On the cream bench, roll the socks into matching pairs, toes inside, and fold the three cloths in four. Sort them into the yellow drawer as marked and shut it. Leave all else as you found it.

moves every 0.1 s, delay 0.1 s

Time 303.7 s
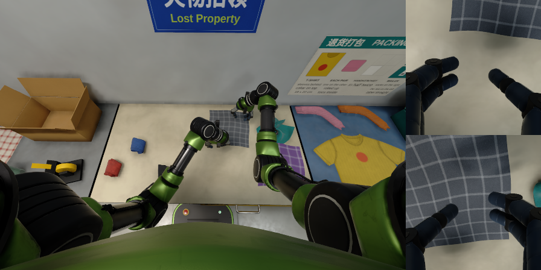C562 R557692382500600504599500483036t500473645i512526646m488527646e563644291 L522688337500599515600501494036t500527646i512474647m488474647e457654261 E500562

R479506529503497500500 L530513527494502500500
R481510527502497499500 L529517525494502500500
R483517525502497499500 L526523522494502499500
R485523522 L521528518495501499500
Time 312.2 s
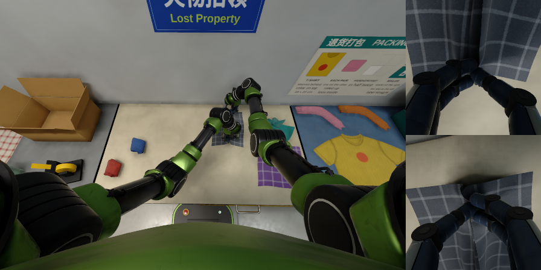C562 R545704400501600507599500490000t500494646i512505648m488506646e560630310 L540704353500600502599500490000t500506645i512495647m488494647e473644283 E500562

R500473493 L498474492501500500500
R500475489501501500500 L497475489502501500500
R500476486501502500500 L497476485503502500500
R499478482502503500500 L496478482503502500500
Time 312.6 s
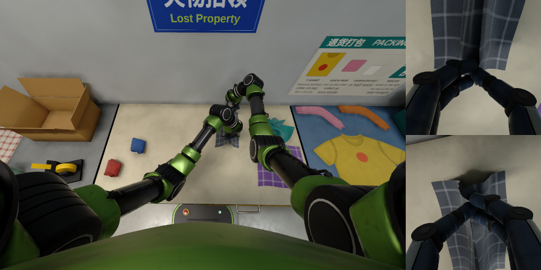C562 R545695398501600508599500489000t500494646i512505648m488506646e560634306 L540695350500600504599500489000t500506645i512495647m488494647e472646280 E500562

R499479481 L496481480503502500500
R499480479502503499500 L495482479503502499500
R499481479 L495482479503503499500
R499482479502503500500 L495482479503503500500
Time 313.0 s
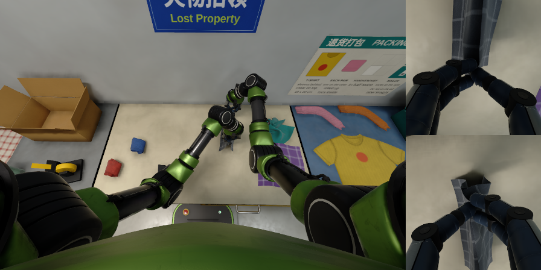C562 R545688391501600510599500486000t500495646i512504647m488506646e559639298 L539688344501600508599500487000t500506645i512495647m488494647e469648275 E500562

R500483479502502500500 L496483480503503500500
R500485482502502500500 L496486482
R500488486501502499500 L497489486501501500500
R500493491 L498493491
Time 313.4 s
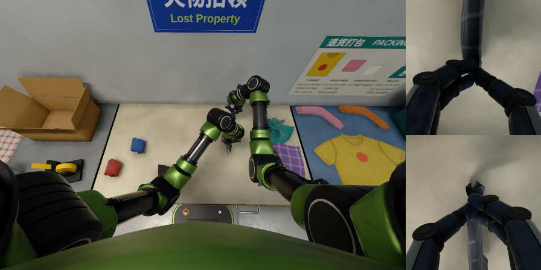C562 R545682385502599512599500484000t500496645i512502646m488506646e559644291 L537682338502599511599500484000t500506645i512495647m488494647e466650270 E500562

hold
hold
hold
hold
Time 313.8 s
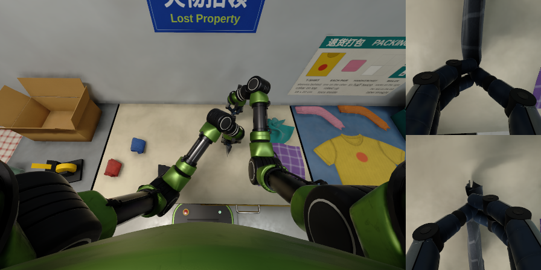C562 R546681383502599512598500483000t500496645i512502646m488506646e559645289 L537681336502599511599500484000t500505645i512495647m488494647e466651269 E500562

R499499499
hold
hold
hold
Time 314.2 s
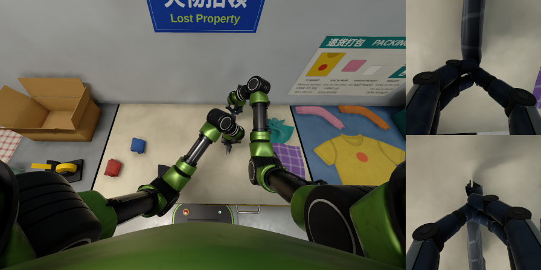C562 R545681383502599512598500483000t500496645i512502646m488506646e559645289 L537681336502599511599500484000t500505645i512495647m488494647e466651269 E500562

hold
hold
hold
R498500496 L498500495501501499500
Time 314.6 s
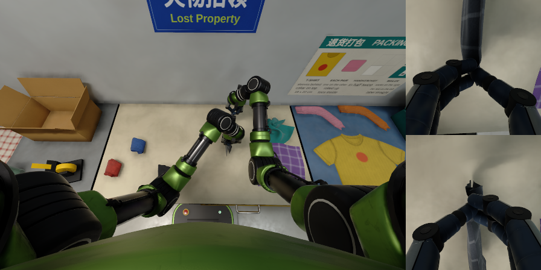C562 R545681383502599512598500483000t500496645i512502646m488506646e559645289 L537681336502599511599500484000t500505645i512495647m488494647e466651269 E500562

R497501492500501500500 L496501491
R495502486499501499500 L493502485500502499500
R494502481499502499500 L491503481499502499500
R493503479499502499500 L489504479499502498500
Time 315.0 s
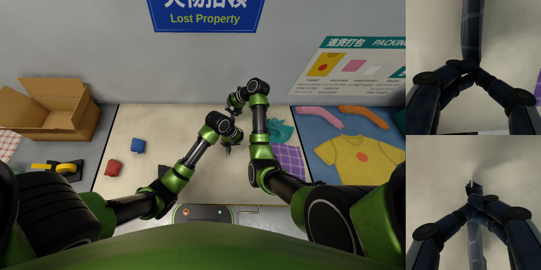C562 R545682380503599511598499482000t500496645i512502646m488506646e559646287 L536682333503599511598499482000t500505645i512495647m488494647e464652267 E500562

R493504478499502499500 L489504478500502498500
R493504478499502498500 L489504479500502498500
R493504478498502498500 L490504478500502499500
R493504478498502498500 L490505479499502499500
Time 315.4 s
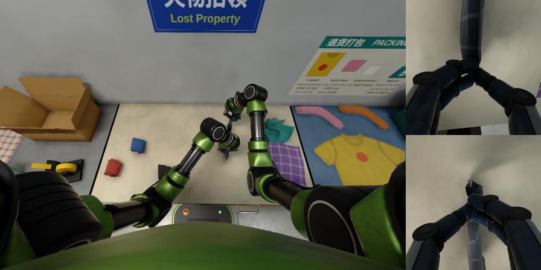C562 R542683373505599510598497479000t500497645i512502646m488506646e558649281 L532684326506599511598497480000t500505645i512495647m488494647e459654261 E500562

R492505480499502499500 L489505479499502498500
R490507482499502498500 L486507482499502498500
R487509486498502497500 L484509485499502497500
R484510491498502496500 L483510491498502496500
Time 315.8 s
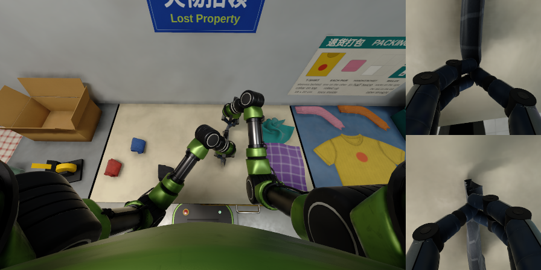C562 R540686366507599508597495477000t500497645i512502646m488506646e557651275 L528686320508599510597495477000t500505645i512495647m488494647e454655255 E500562

R482512497498501495500 L482512496498501495500
R482513501498501495500 L481513501497500495500
R482513503498500495500 L481514503497500495500
R482513504498500495500 L481514503498500495500
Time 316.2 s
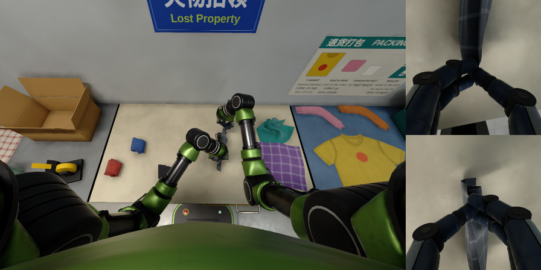C562 R534690366513599505596488476000t500497645i512502646m488506646e555651274 L522690319514599507596488476000t500505645i512495647m488494647e450655250 E500562

R481513504498500495500 L481514503498500495500
R481513504498500495500 L481513503498500495500
R481513503498500495500 L481514503497500495500
R482513504498500495500 L481514503498501495500
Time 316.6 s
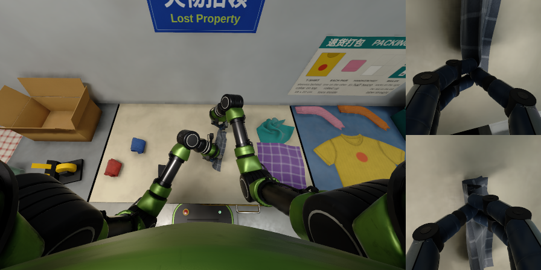C562 R527695367520598502595481476000t500497645i512502646m488506646e552650278 L516695320520598504596481477000t500505645i512495647m488494647e448655247 E500562

R482513504498500495500 L482514503498501495500
R481513504498500495500 L482514503498500496500
R482513504499500495500 L482513503497500496500
R481513504499500495500 L481513503497500495500
